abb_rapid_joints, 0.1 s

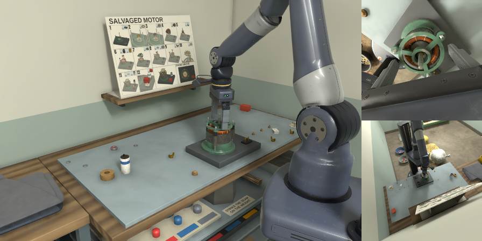R joints 26 26 100 0 53 -67, 409 -170 140, 0 1 -100, 65 -76 0, 105. Torso joints 534. Base. Camera 39 766 514, 46 -82 -35, -87 -49 0
MoveAbsJ [26.2,26.5,100.2,0.5,53.3,-67.0], vmax, fine, tool0;
g_MoveTo 105.0;
Set_torso [534.4];
Set_base [0.0,0.0,0.0];

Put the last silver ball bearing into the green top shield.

MoveAbsJ [26.2,22.9,97.8,0.4,59.2,-66.9], vmax, fine, tool0;
Set_base [0.0,-0.1,0.0];
